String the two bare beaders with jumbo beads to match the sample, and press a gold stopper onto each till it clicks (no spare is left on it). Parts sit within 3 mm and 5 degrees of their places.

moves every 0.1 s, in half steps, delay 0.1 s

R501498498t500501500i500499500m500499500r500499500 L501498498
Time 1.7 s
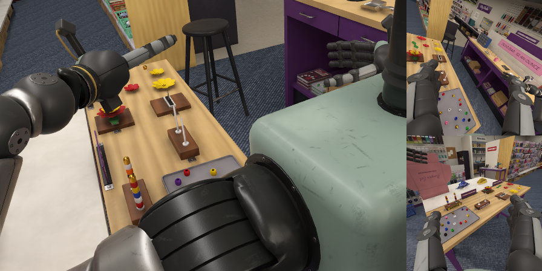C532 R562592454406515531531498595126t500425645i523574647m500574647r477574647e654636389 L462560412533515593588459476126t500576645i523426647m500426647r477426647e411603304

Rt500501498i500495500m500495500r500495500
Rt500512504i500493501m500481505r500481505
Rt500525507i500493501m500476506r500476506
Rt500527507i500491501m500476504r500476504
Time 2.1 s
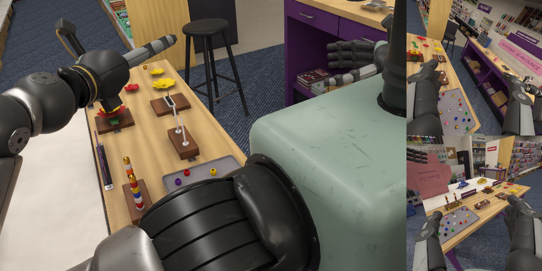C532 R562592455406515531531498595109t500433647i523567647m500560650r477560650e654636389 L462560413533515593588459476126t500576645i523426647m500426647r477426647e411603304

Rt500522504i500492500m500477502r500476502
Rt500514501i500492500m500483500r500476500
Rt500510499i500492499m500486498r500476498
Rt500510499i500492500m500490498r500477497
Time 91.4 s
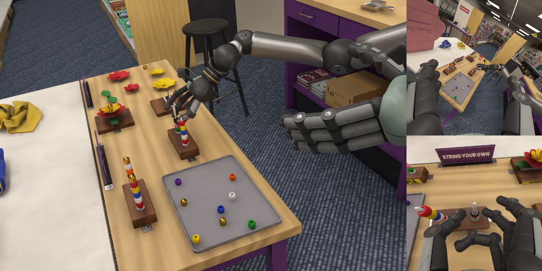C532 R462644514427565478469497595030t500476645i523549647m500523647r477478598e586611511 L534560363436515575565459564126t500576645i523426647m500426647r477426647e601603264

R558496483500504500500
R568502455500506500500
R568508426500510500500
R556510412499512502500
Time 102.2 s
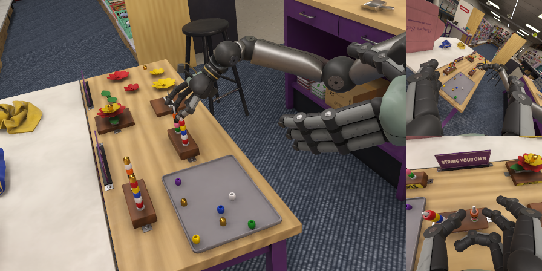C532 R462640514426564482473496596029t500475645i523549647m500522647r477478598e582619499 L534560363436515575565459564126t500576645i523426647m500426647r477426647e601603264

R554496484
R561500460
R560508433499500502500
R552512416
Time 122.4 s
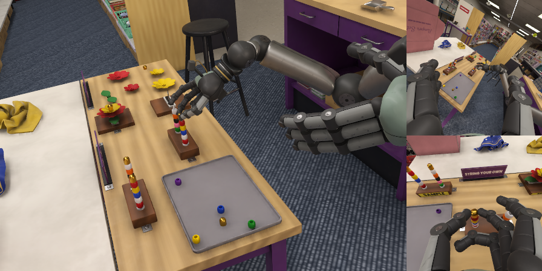C532 R468632495421556477470497595011t500485645i523549647m500514648r477478598e587630493 L534560363436515575565459564126t500576645i523426647m500426647r477426647e601603264

hold
hold
Rt500494500m500503500
Rt500496499
Rm500503500
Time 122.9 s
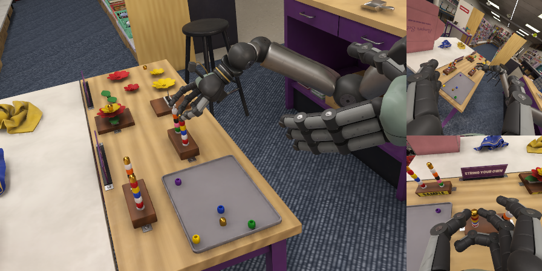C532 R468632495421556477470497595013t500484645i523549647m500515648r477478598e587630493 L534560363436515575565459564126t500576645i523426647m500426647r477426647e601603264

Rt500495499m500503499
Rt500492500m500503499
Rt500494501m500503499
Rm500504500
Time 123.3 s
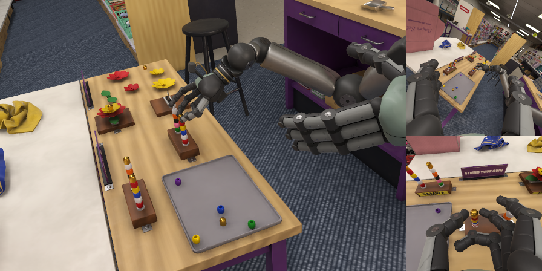C532 R467633495421556477470497595022t500478644i523549647m500518647r477478598e587630493 L534560363436515575565459564126t500576645i523426647m500426647r477426647e601603264

Rm500504500
hold
Rm500502500
hold
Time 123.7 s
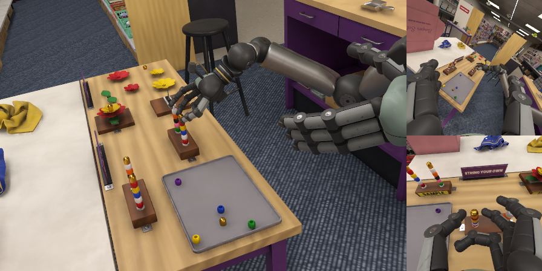C532 R467633495421556477470497595029t500476645i523549647m500522647r477478598e587630493 L534560363436515575565459564126t500576645i523426647m500426647r477426647e601603264

hold
R503494500499500504500
R503490500497500510500
R504486501492498519500
R503484503490500525500
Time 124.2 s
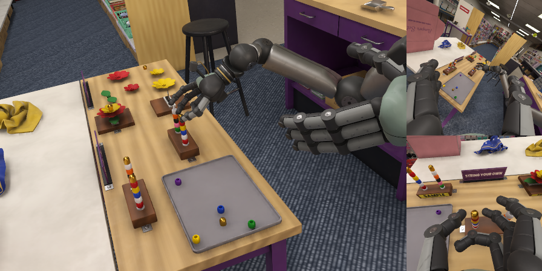C532 R468631495417550475470497595029t500476645i523549647m500522647r477478598e590633492 L534560363436515575565459564126t500576645i523426647m500426647r477426647e601603264

R502486507489500530500
R500488510489500532500
R497494516488500534500
R496498517486500533500
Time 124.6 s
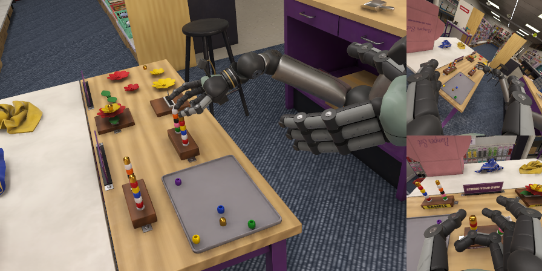C532 R467628497408527472470498595029t500476645i523549647m500522647r477478598e596639489 L534560363436515575565459564126t500576645i523426647m500426647r477426647e601603264

R496500517488502531500
R497502516490502528500
R498502512494500521500
R500500510496500512500
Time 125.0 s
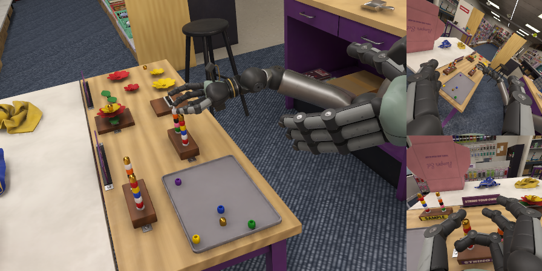C532 R466628500405507471471499596029t500476645i523549647m500522647r477478598e598642486 L534560363436515575565459564126t500576645i523426647m500426647r477426647e601603264

R501500506497500507500
hold
R502498501
hold
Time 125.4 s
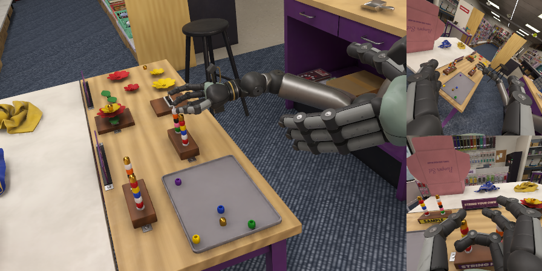C532 R465628501404503471471500596029t500476645i523549647m500522647r477478598e598642486 L534560363436515575565459564126t500576645i523426647m500426647r477426647e601603264

hold
R502504501
R502508501
R502512501
R503512500
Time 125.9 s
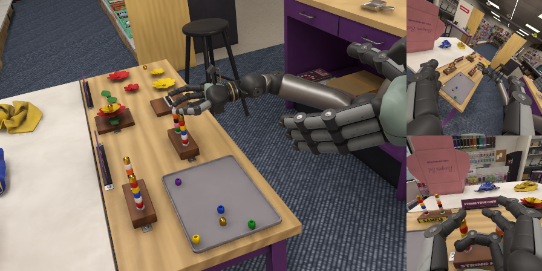C532 R465630501404503471471500596029t500476645i523549647m500522647r477478598e598642486 L534560363436515575565459564126t500576645i523426647m500426647r477426647e601603264

R503514500
R501520498
R501526498
R501534498t500499499
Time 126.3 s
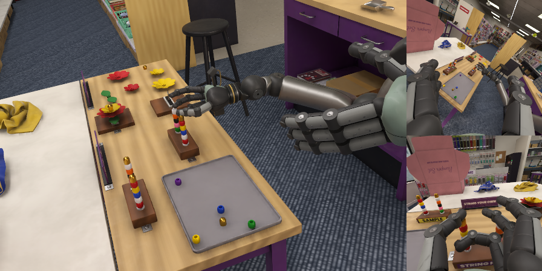C532 R465631501404501471471500596029t500476645i523549647m500522647r477478598e598642486 L534560362436515575565459564126t500576645i523426647m500426647r477426647e601603264

R501540498
R501546498
hold
hold
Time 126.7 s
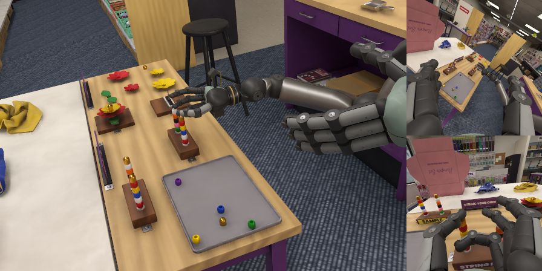C532 R465631502404500471471501596030t500475644i523549647m500522647r477478598e598642485 L534560362436515575565459563126t500576645i523426647m500426647r477426647e601604264

hold
R503528497
R504510495
R507494488
R512482479
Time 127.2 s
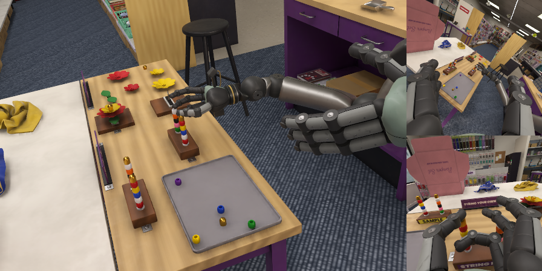C532 R465631501404502471471501596029t500476644i523549647m500522647r477478598e598643485 L534560363436515575565459564126t500576645i523426647m500426647r477426647e601604264

R518490471
R518506471
R514524480
R506528492
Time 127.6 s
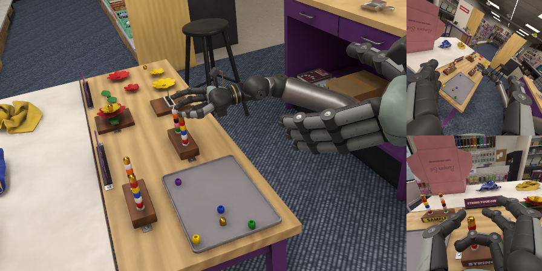C532 R468631496404503471471500596030t500475644i523549647m500522647r477478598e602646481 L534560362436515575565459564126t500576645i523426647m500426647r477426647e601603264

R501518498
R502508501
hold
hold
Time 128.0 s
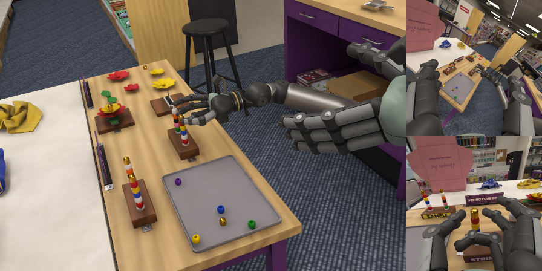C532 R468635495404503471471500596030t500475644i523549647m500522647r477478598e602646481 L534560363436515575565459564126t500576645i523426647m500426647r477426647e601603264

Rt500506501m500496501
Rt500505502m500497501
Rm500497501
Rt500507500m500495500
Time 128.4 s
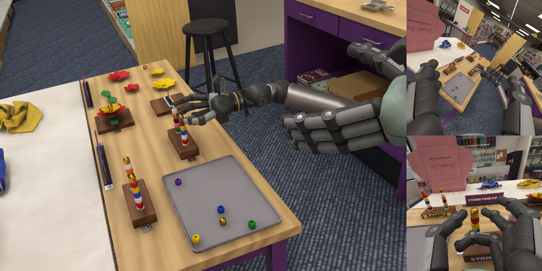C532 R468635495404503471471500596023t500479645i523549647m500520648r477478598e602646481 L534560363436515575565459564126t500576645i523426647m500426647r477426647e601603264

Rm500495500
Rm500494499
Rm500494499
Rt500502500m500494499
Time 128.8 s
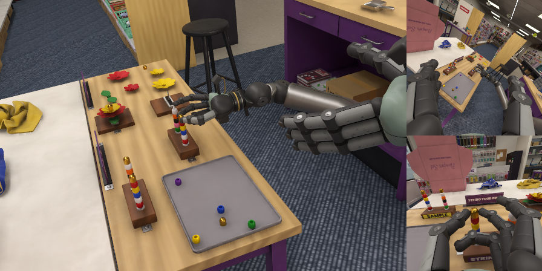C532 R468635495404503471471500596013t500484645i523549647m500514648r477478598e602646481 L534560363436515575565459564126t500576645i523426647m500426647r477426647e601603264

Rt500504500m500494499
Rt500505499m500494498
Rt500506499
Rt500507498
Rt500507497
R502494501t500507496
R502490501
hold
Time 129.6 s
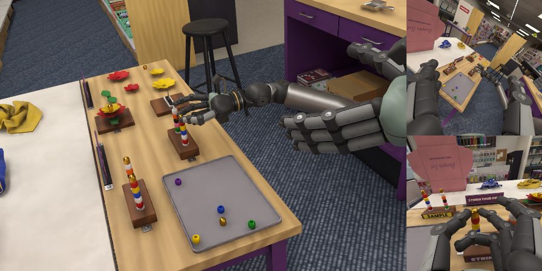C532 R468635495405503470470500596012t500486645i523549647m500515648r477478598e602646481 L534560363436515575565459564126t500576645i523426647m500426647r477426647e601603264

hold
hold
Rt500494499m500503499
Rt500496498
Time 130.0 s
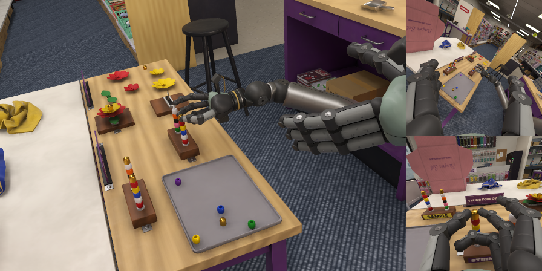C532 R468634495404503471471500596012t500485644i523549647m500515648r477478598e602646481 L534560363436515575565459564126t500576645i523426647m500426647r477426647e601603264

Rt500496498
Rt500493500m500505500
Rt500492502m500505501
Rt500494502m500505500
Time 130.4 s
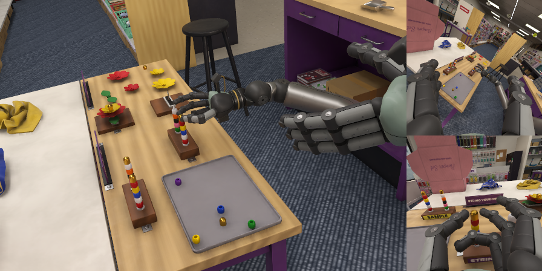C532 R468634496404503471471500596023t500479643i523549647m500519647r477478598e602646481 L534560363436515575565459564126t500576645i523426647m500426647r477426647e601603264

hold
hold
hold
R517496504
R535494505
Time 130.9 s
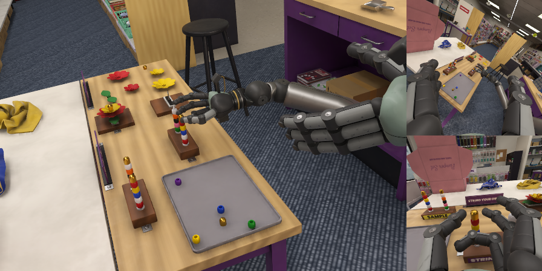C532 R468634495404503471471500596029t500476645i523549647m500523647r477478598e603647481 L534560363436515575565459564126t500576645i523426647m500426647r477426647e601603264

R548498482500502497500
R552504449501504493500
R542512423502508488500
R530516406503512487500
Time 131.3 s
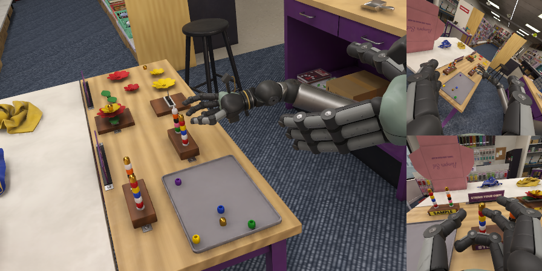C532 R478635489404507473473500596029t500476645i523549647m500523647r477478598e612653473 L534560363436515575565459564126t500576645i523426647m500426647r477426647e601603264

R524520401504514483500
R522520400502514478500
R523520402502516478500
R523520402503518477500
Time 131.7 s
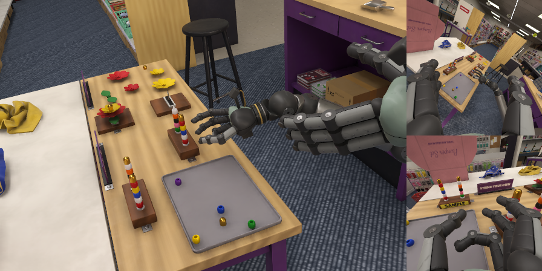C532 R483640468404521483483502599029t500476645i523549647m500523647r477478598e620657453 L534560362436515575565459564126t500576645i523426647m500426647r477426647e601603264

R523518402503518477500e529502439
R522516407503516477500e522502479
R521520414503516477500e505500494
R521520417502516478500e484496492
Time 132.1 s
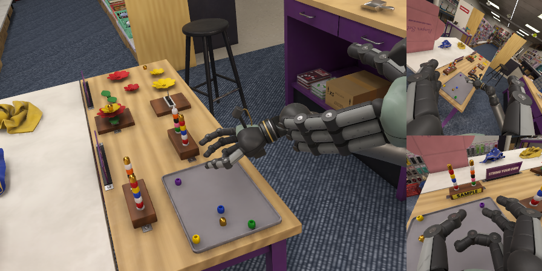C532 R487644447407538496496501600029t500476645i523549647m500523647r477478598e625658445 L534560362436515575565459564126t500576645i523426647m500426647r477426647e601603264

R521520414502516478500
R520520408502514478500e440484501
R521520411502514481500e428478506
R521522414504514483500e422472501
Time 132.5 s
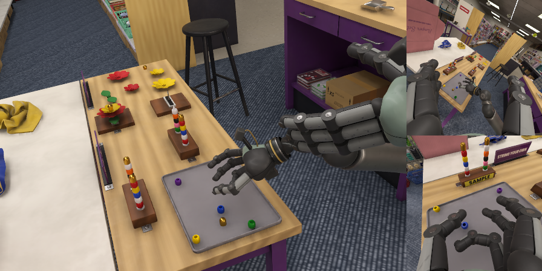C532 R491649428414551505506499600029t500476645i523549647m500523647r477478598e615655445 L534560362436515575565459564126t500576645i523426647m500426647r477426647e601603264

R518518430503512487500e432470489
R513510452500508490500e451476491
R510504472e467484496
R505502491
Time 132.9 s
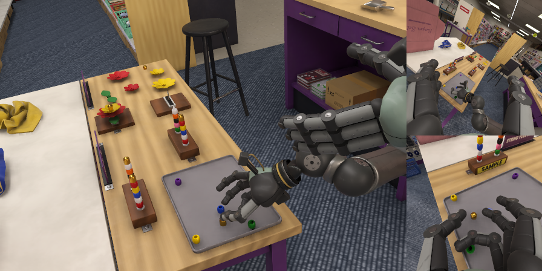C532 R494653414419558512513497599029t500476645i523549647m500523647r477478598e604650444 L534560362436515575565459564126t500576645i523426647m500426647r477426647e601603264

R503500500
hold
hold
R495506503
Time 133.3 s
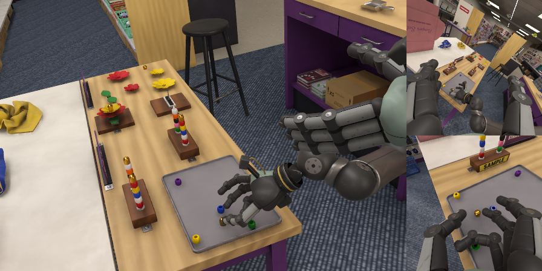C532 R494653413420558512513497599029t500476645i523549647m500523647r477478598e604650444 L534560362436515575565459564126t500576645i523426647m500426647r477426647e601603264

R491516505
R491524505
R495526503500500500500
R500524503
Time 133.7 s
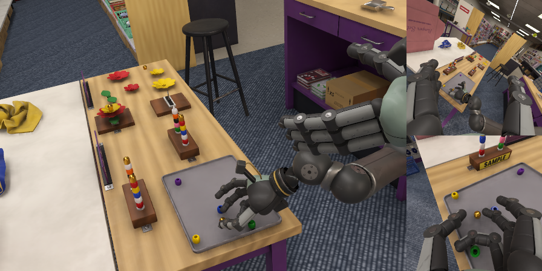C532 R492658414420559512513497599029t500476645i523549647m500523647r477478598e606651444 L534560362436515575565459564126t500576645i523426647m500426647r477426647e601603264

R502518501
R502510501
R503502503
hold
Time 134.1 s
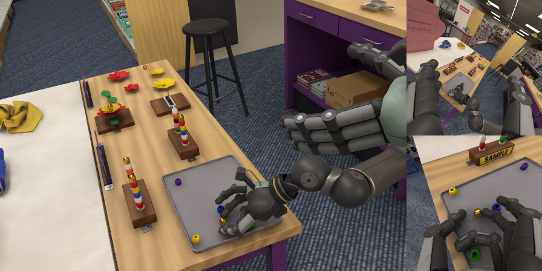C532 R492661414420559512513497599029t500476645i523549647m500523647r477478598e607652444 L534560362436515575565459564126t500576645i523426647m500426647r477426647e601603264

hold
R502498501
hold
hold
R500498503
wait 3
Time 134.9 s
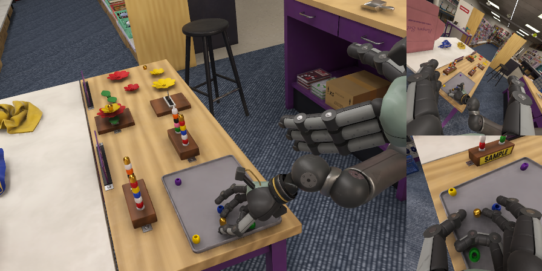C532 R492661414420559512513497599029t500476645i523549647m500523647r477478598e607652444 L534560362436515575565459564126t500576645i523426647m500426647r477426647e601603264

Rt500506501m500497501
hold
Rt500506501m500497501
Rt500507500m500495500
Rm500495500
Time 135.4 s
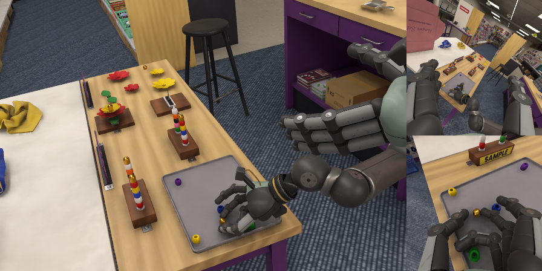C532 R492661414420559512513497599020t500482646i523549647m500519648r477478598e607652444 L534560362436515575565459564126t500576645i523426647m500426647r477426647e601603264

Rm500494500
Rm500494499
Rm500494499
Rt500501499m500492497
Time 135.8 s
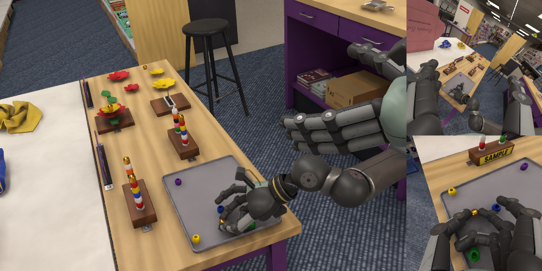C532 R492661414420559512513497599012t500485645i523549647m500515648r477478598e607652444 L534560362436515575565459564126t500576645i523426647m500426647r477426647e601603264

Rt500502499
Rt500503498
Rt500504498
Rt500505497e492498509
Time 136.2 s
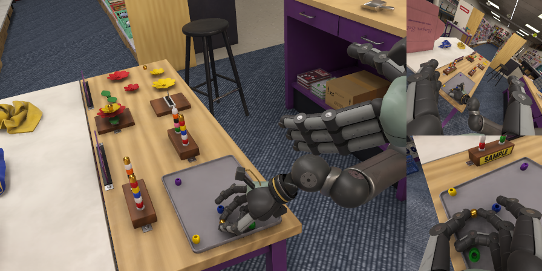C532 R492661414420559512513497599011t500484645i523549647m500513647r477478598e607652444 L534560362436515575565459564126t500576645i523426647m500426647r477426647e601603264

Rt500506497e477494535
Re462488559
Re455480569
R503498503e457476566
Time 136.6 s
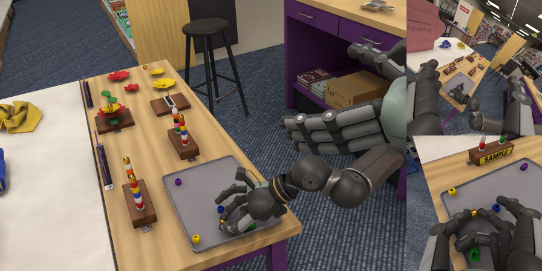C532 R492661414420558512513497599011t500485644i523549647m500514647r477478598e601650455 L534560362436515575565459564126t500576645i523426647m500426647r477426647e601603264

Re460474562
Re465472556
Re468472552
R503490503e473474540
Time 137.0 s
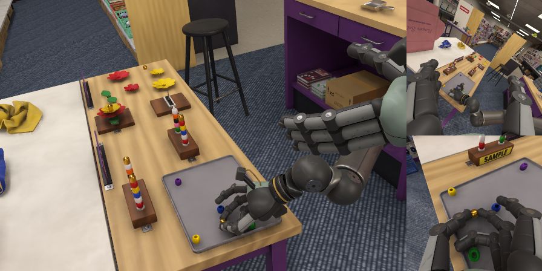C532 R492661414420558512513497599011t500486644i523549647m500514647r477478598e592644468 L534560362436515575565459564126t500576645i523426647m500426647r477426647e601603264

R503474503e475478524
R500456510
R493444528
R485436547500498500500
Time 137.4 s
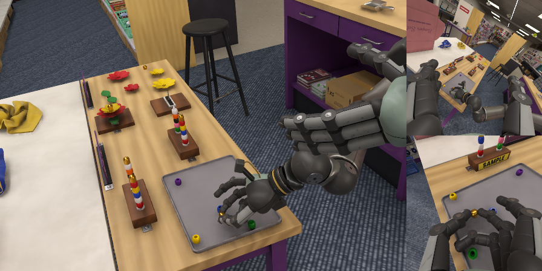C532 R491653416420558512513497599011t500486644i523549647m500514647r477478598e588639473 L534560362436515575565459564126t500576645i523426647m500426647r477426647e601603264

R480442566500494500500
R476446581498492499500
R474450589500490500500
R472452591500488503500
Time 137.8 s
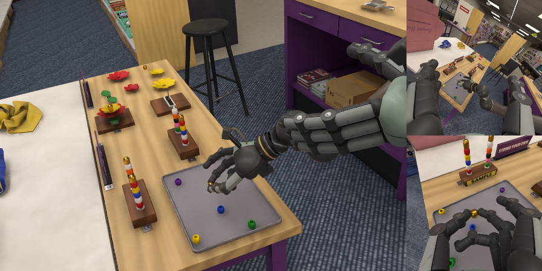C532 R486641432420559507507497600011t500486644i523549647m500514647r477478598e597646472 L534560363436515575565459564126t500576645i523426647m500426647r477426647e601603264

R469454596499488502500
R469460598499490502500
R471464600500490503500
R471468603502488501500
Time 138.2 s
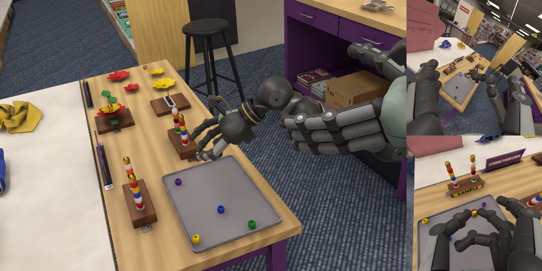C532 R479633452419559500498497600011t500486644i523549647m500514647r477478598e601650452 L534560362436515575565459564126t500576645i523426647m500426647r477426647e601603264

R471470603500488500500
R470474604500488500500e434448454
R470478604500488500500e429442483
R471482605500488500500e427438505
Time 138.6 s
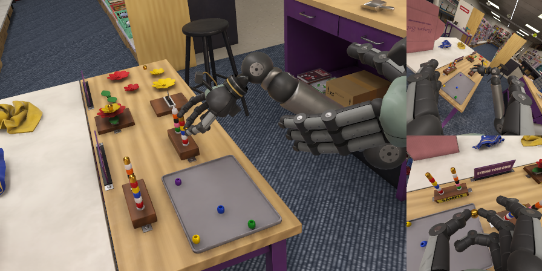C532 R472628474420559492488497599011t500486644i523549647m500514647r477478598e588639441 L534560362436515575565459564126t500576645i523426647m500426647r477426647e601603264

R471486603499488502500e430438523
R471488603499488502500e435438542
R472490604502490501500e444442560
R472494601500492500500
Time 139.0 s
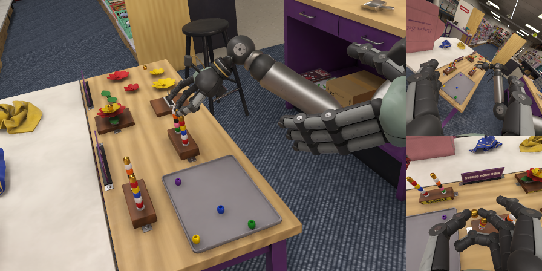C532 R465625495421559484478497598011t500486644i523549647m500514647r477478598e573625448 L534560362436515575565459564126t500576645i523426647m500426647r477426647e601603264

R473498597500492500500
R478498585500494500500
R485498560500496500500
R492498535
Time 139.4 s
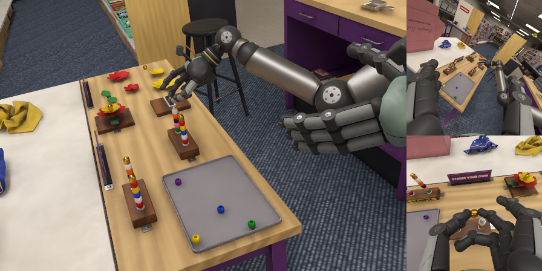C532 R460625512422559480473498596011t500486644i523549647m500514647r477478598e567616463 L534560363436515575565459564126t500576645i523426647m500426647r477426647e601603264

R499498514
hold
hold
R503498500
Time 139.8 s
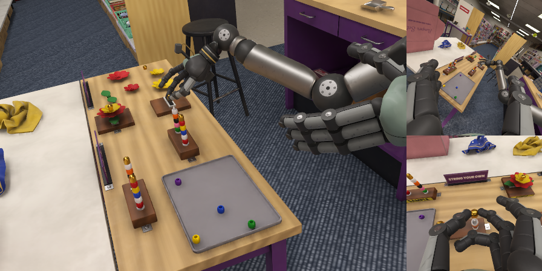C532 R459625514422559480473497596011t500486644i523549647m500514647r477478598e567615465 L534560363436515575565459564126t500576645i523426647m500426647r477426647e601603264

hold
R504500501
R507510501
R512522502
R512528502
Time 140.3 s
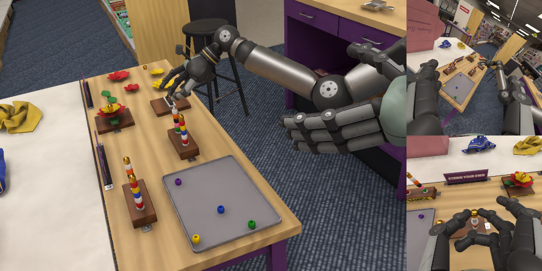C532 R460628514422559480473497596011t500486644i523549647m500514647r477478598e567617464 L534560363436515575565459564126t500576645i523426647m500426647r477426647e601603264

R506524502
R503518503
R503516503
hold
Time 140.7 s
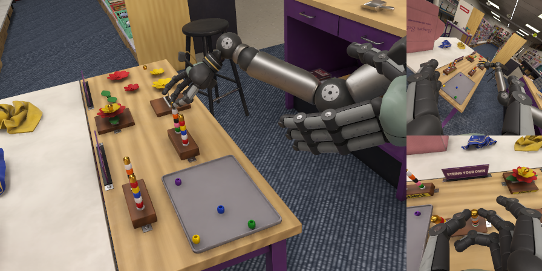C532 R461632514422559480473497596011t500486644i523549647m500514647r477478598e568618464 L534560363436515575565459564126t500576645i523426647m500426647r477426647e601603264

R503502500
hold
hold
hold
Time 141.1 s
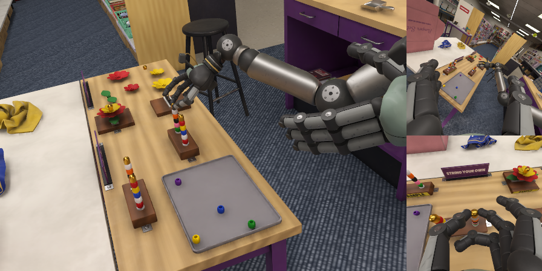C532 R461633514422559480473497596011t500486644i523549647m500514647r477478598e569619464 L534560363436515575565459564126t500576645i523426647m500426647r477426647e601603264

hold
hold
R503500500
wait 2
Rt500493500m500504500
Rt500495499m500503499
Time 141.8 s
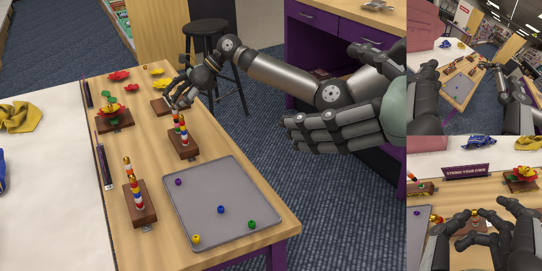C532 R461633514422559480473497596011t500486644i523549647m500514647r477478598e569619464 L534560363436515575565459564126t500576645i523426647m500426647r477426647e601603264

Rt500496498m500503499
Rt500493500m500504500
Rt500495501m500505501
Rt500495502m500505501
